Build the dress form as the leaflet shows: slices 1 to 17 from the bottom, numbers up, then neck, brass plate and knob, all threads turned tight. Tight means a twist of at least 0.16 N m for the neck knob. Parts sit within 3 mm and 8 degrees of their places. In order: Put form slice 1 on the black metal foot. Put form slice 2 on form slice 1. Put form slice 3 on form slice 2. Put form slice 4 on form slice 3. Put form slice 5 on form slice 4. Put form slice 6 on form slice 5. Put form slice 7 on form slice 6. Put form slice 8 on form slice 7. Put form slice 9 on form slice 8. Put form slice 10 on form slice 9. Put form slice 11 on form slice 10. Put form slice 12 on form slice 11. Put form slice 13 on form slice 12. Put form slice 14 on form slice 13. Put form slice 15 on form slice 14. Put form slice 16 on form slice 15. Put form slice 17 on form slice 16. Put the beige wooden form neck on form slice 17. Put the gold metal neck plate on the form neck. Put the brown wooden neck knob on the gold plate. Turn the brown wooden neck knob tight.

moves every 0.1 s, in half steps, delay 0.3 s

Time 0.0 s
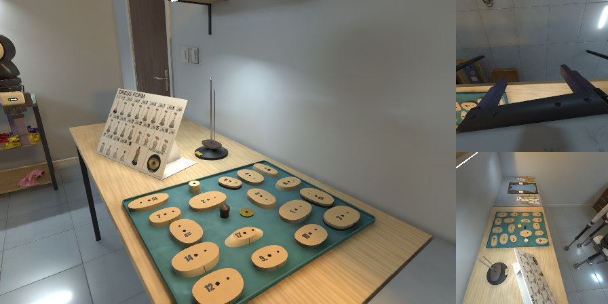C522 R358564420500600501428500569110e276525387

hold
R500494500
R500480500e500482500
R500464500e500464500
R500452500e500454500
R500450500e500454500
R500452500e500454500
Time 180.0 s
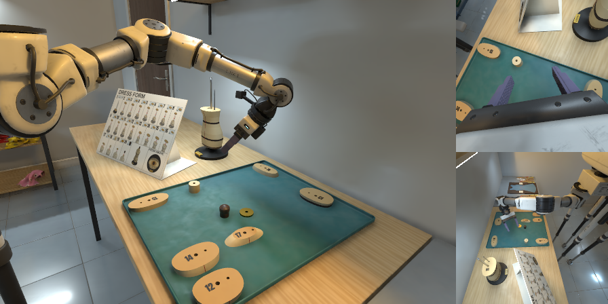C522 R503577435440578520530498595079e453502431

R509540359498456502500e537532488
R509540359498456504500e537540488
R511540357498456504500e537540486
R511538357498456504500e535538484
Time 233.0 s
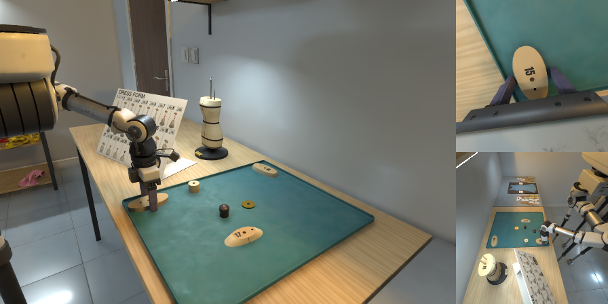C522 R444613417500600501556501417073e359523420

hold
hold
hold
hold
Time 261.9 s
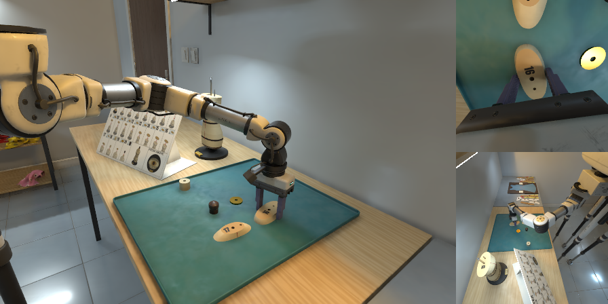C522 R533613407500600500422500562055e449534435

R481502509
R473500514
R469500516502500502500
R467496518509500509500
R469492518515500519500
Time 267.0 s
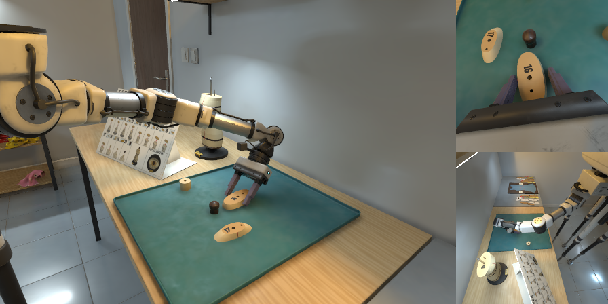C522 R509611421452571448426499567056e452543432

hold
R500490500
R500476500502502498500e501472508
R497454508504508498500e497448510
R491438519504514496500e495430510
R484428531505526492500e493414511
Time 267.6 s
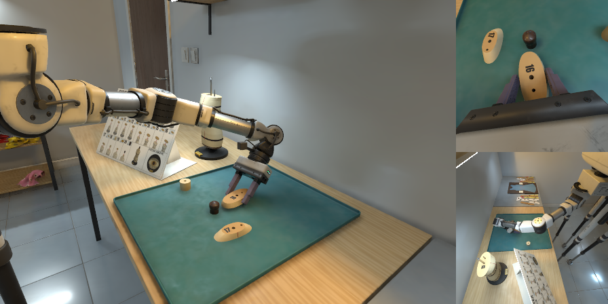C522 R509609421453571449426500568055e452540433

R477424544509536489500e490396507
R472420556511546485500e478400505
R470416564511552481500e470398502
R471416570509556481500e464400496
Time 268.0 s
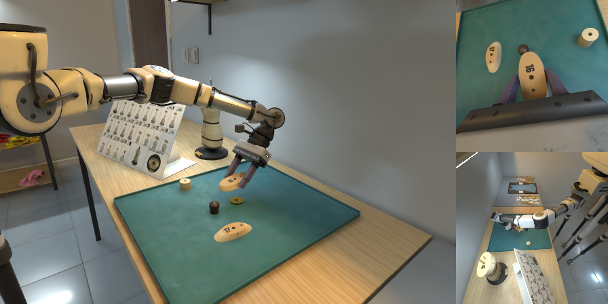C522 R505594427449577462440500580055e450522435

R471414576505558484500e460414495
R473410580503560488500e458432495
R475404584501562492500e459440493
R480402586500560496500e467448490
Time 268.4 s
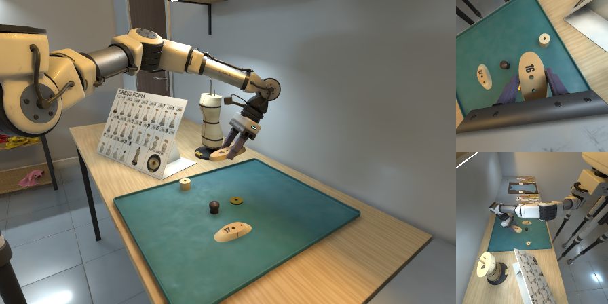C522 R499575442449586488477500597055e443501435

R482402589500558500500e473460492
R482404591502556504500e479466491
R484406595505554508500e487464487
R485412601505552510500e493466484
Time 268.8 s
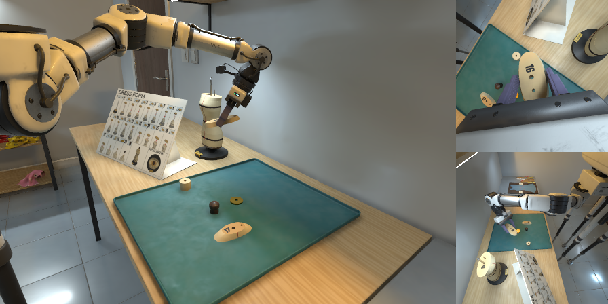C522 R494554461453587511522499598055e435490433

R485420605507550512500e497470486
R485432613511546513500e503482492
R486444621513540515500e510494495
R486462623515532515500e516508501
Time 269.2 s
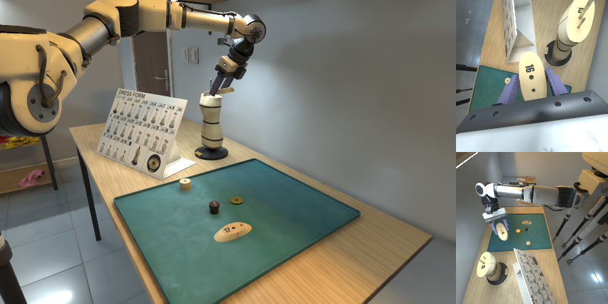C522 R491535482455583532557499582055e433483430

R484476619515526513500e513528511
R481492603513520511500e507536514
R477506582511514507500
R479512553
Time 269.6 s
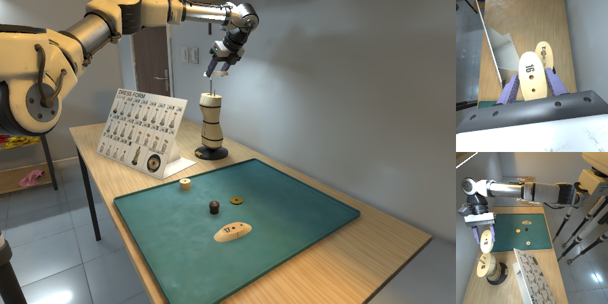C522 R487525508456574550575500566055e436485431

R484514531
R493510514
R498504504
hold
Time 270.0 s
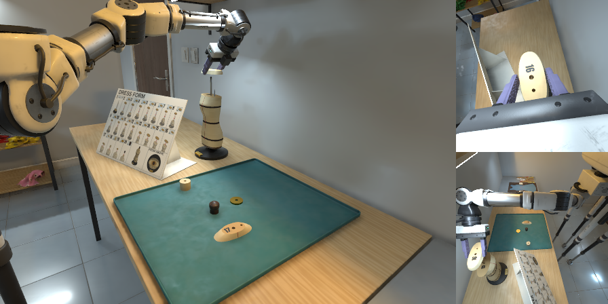C522 R482526521457571556579500561055e436490433

hold
R500506500
R502514500
R502520500
R500520498
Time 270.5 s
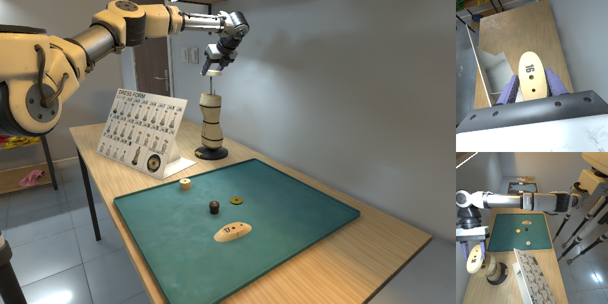C522 R482527521457571556579499561055e436490433

R500518500
R500516500
R500512500
R500508500
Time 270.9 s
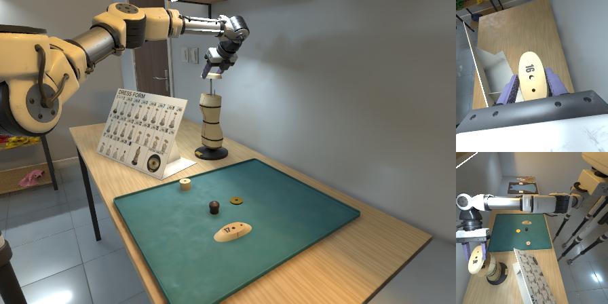C522 R482531521457570557579499561055e435492434

hold
R500502500
hold
hold
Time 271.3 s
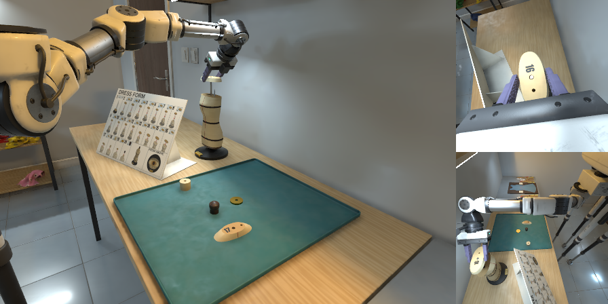C522 R482533521457571556579499561055e435493434

R500508500
R500520500
R500534500
R500542500e496512504
R500542500e496510502
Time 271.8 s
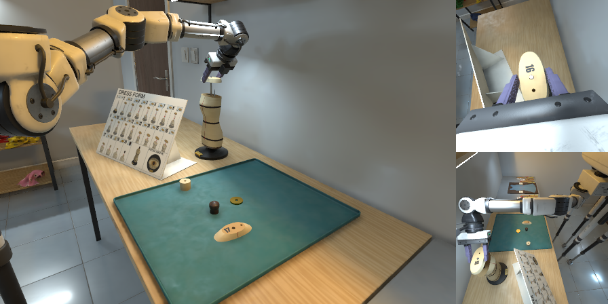C522 R482534521457571556579499561055e435494434

R500536500
R500528500
R500520500
R500510500
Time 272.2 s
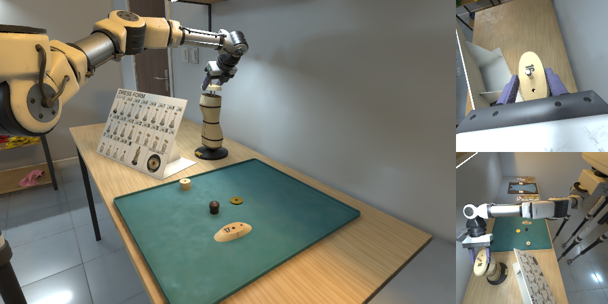C522 R482543521457570557579499561055e434497435

hold
hold
R500502500500500500517
hold
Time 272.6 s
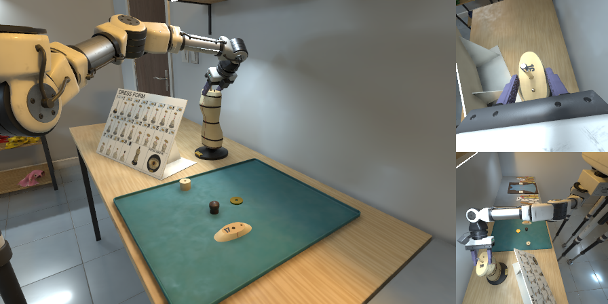C522 R482546521457570557579499561055e434498436

hold
hold
hold
hold
R504498494
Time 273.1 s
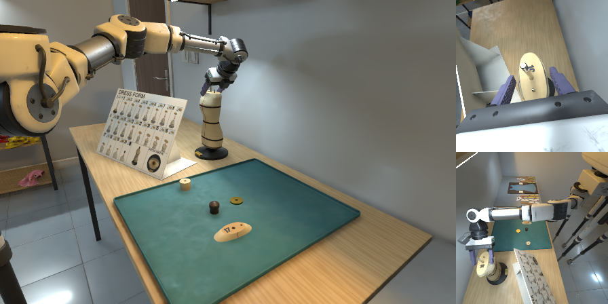C522 R482547521457570557579499561072e434498436

R511496485
R524492468
R539490447
R551494424496494498488e521484489
R560504404494486494500e535488488
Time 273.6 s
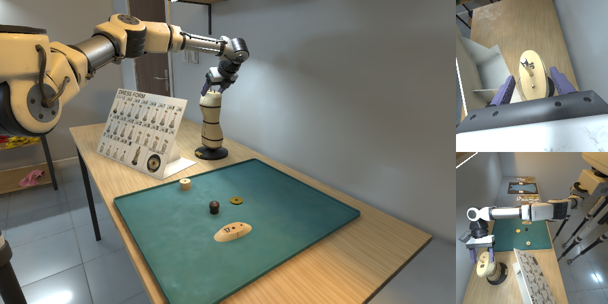C522 R485546518457570557579499561072e434497435

R561518390489478491500e537500490
R552534380487470487500e534514496
R540546377485464485500e522522501
R528556376485460483500e510526505
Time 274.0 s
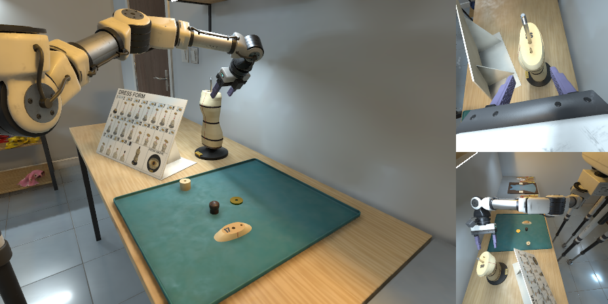C522 R497547498455574550573498568072e440495433

R518560375485456481500e497530510
R514562373487456479500e489518509
R510562375489456479500e484506507
R508564375491454479500e479512509
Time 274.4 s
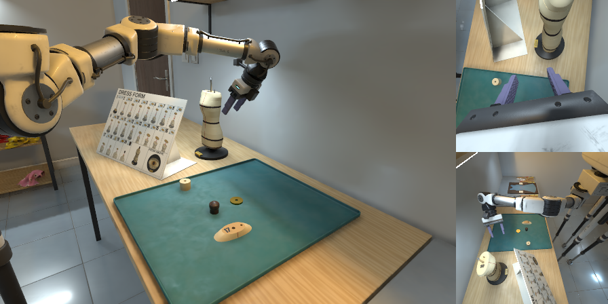C522 R504558472455584529551498586060e443500434

R508564375490454477500e473524514
R508566377492454476500e469528514
R508564377494454476500
R508564377498454476500
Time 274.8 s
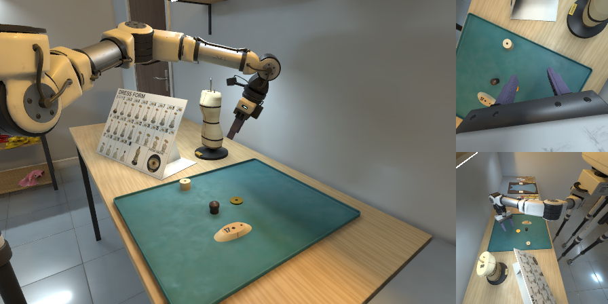C522 R506572445463593510521498598060e438503436

R508564379500454474500e475548514
R508562381500454474500e487544509
R509558387503456478500
R507554395505460480500
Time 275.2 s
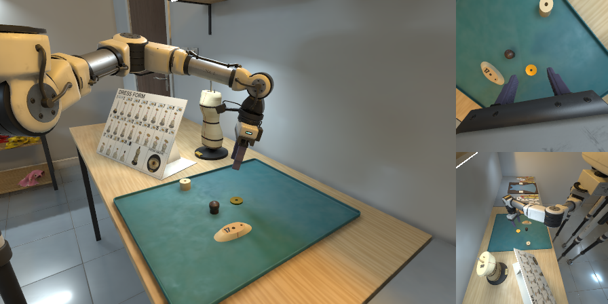C522 R508585419479598499487498599060e433510439

R506546411505466482500
R503538430503472486500
R503528450503478490500
R502518468502486494500
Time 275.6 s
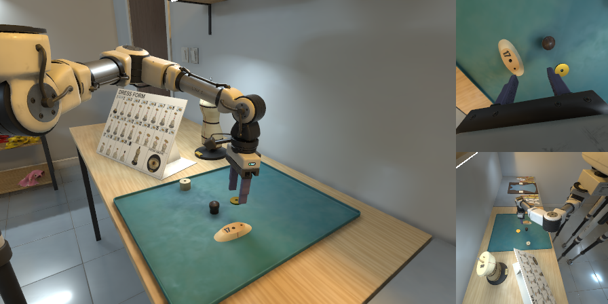C522 R510597397495600499459499591060e435517439

R501508484
R500502494500498500500e506492498
Re506490498
hold
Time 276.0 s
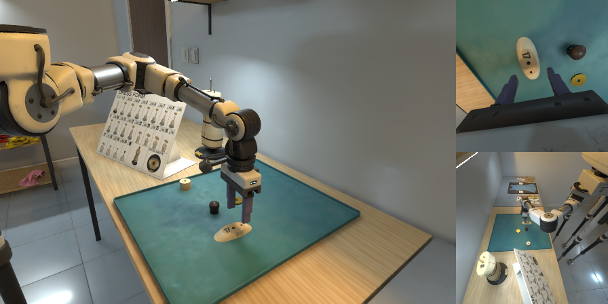C522 R510601389500600500449500586060e438520439

hold
R498508498
R496514496
R492526495
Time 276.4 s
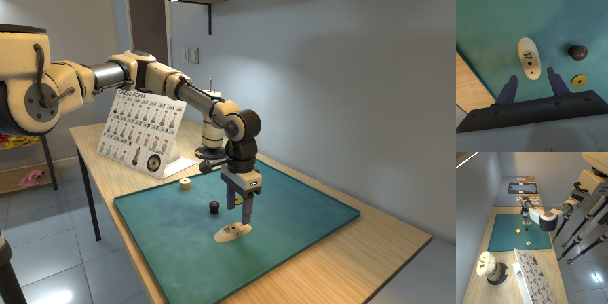C522 R510601388500600500448500586060e439519439

R489534493
R491538493
R494538494
R494528496
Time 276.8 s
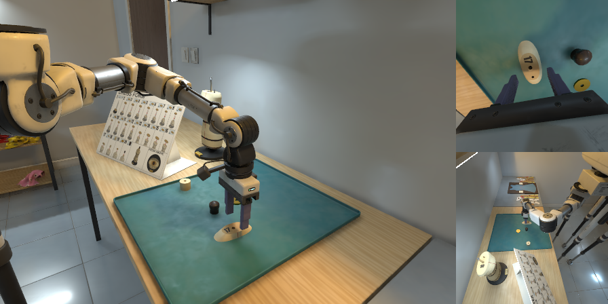C522 R508607387500600500449500586060e439522439

R496518498
hold
hold
R500502500500498500482
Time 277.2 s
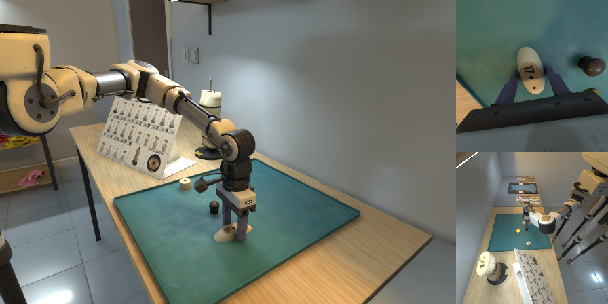C522 R507613386500600500449500586060e439526439

hold
R500502500500500500500
hold
hold
R500502502
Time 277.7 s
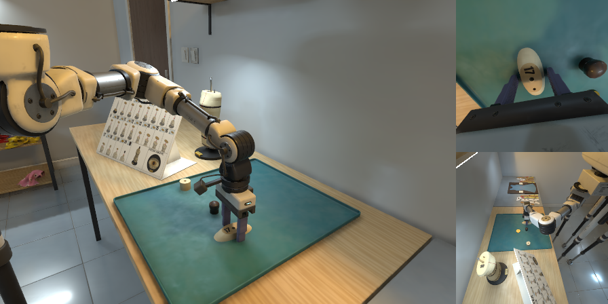C522 R507613386500600501448500585060e439526439

hold
hold
R504502506500504500508
R509502511500510500500
R517502519500518500500
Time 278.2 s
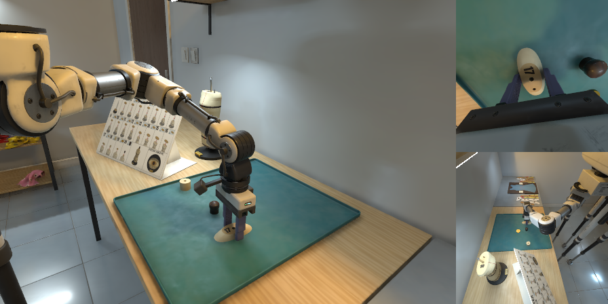C522 R507613386500600501448500585047e439526439

R526504526498526498508e506490500
R537504540498536498500e508490497
R543504549500546500500
R552504559500558500500
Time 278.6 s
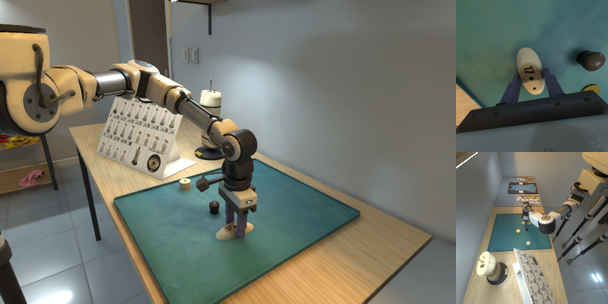C522 R510612389500600501457499590046e440524438

R558504566500564498500
R561504568500564498500e524502494
R556504562502560500500e528500492
R546504557502552500500e520502493
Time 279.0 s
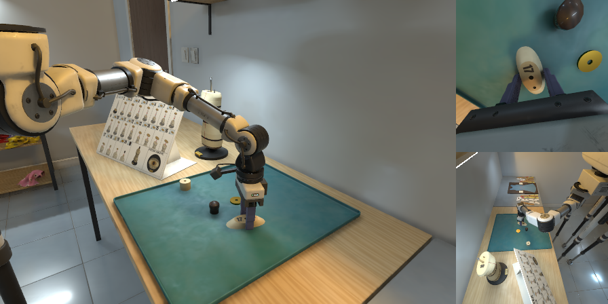C522 R519612400500600500493500600047e443524438

R534504554500546498500
R514504559500540498500
R495504569500534500500
R477504574500528500500e467496512
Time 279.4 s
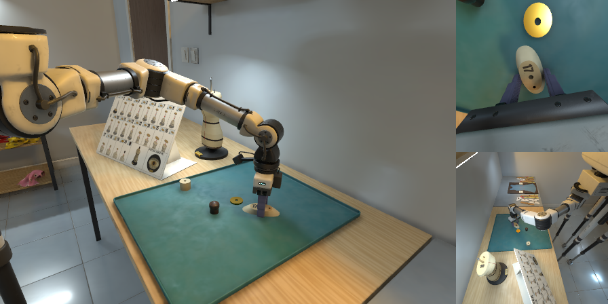C522 R530612413500600501534499594047e448525436

R465506572500522500500
R456506561500512500500
R457506547
R466506530
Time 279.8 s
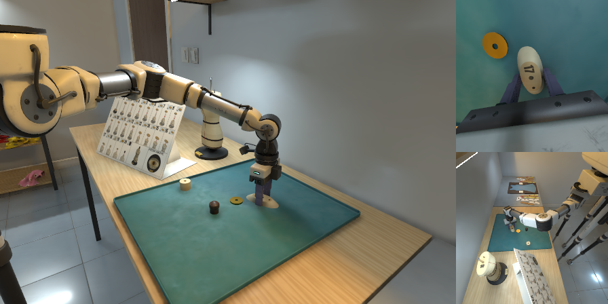C522 R528612428501600501556499583046e441525438

R479506519500500502500
R489506509
hold
hold
